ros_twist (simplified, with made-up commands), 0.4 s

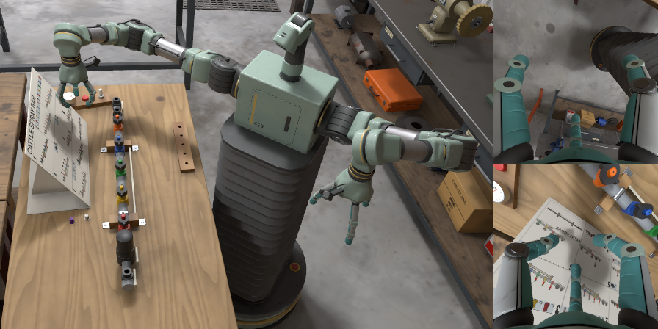R 292 -635 1079, 1 1 -100, 70 71 1, 60, tips 0 -38 147, 33 19 146, -32 19 146. L 380 325 1215, 0 0 -100, 0 -100 0, 142, tips 0 82 147, 71 -41 147, -71 -41 147. Base. Camera 1261 363 2154, -67 -24 -70, -46 88 13

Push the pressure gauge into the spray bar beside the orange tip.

right_twist: {linear: {x: -0.142, y: -0.190, z: -0.020}, angular: {x: 0.00, y: 0.00, z: 0.00}}
right_gripper: {position: 0.059}
right_thumb: {thumb_x: 0.000, thumb_y: 0.000, thumb_z: 0.000}
right_index: {index_x: 0.000, index_y: 0.000, index_z: 0.000}
right_middle: {middle_x: 0.000, middle_y: 0.000, middle_z: 0.000}
left_twist: {linear: {x: 0.000, y: -0.001, z: 0.000}, angular: {x: 0.00, y: 0.00, z: 0.00}}
left_gripper: {position: 0.142}
left_thumb: {thumb_x: 0.000, thumb_y: 0.000, thumb_z: 0.000}
left_index: {index_x: 0.000, index_y: 0.000, index_z: 0.000}
left_middle: {middle_x: 0.000, middle_y: 0.000, middle_z: 0.000}
cmd_vel: {linear: {x: 0.000, y: 0.000}, angular: {z: 0.000}}
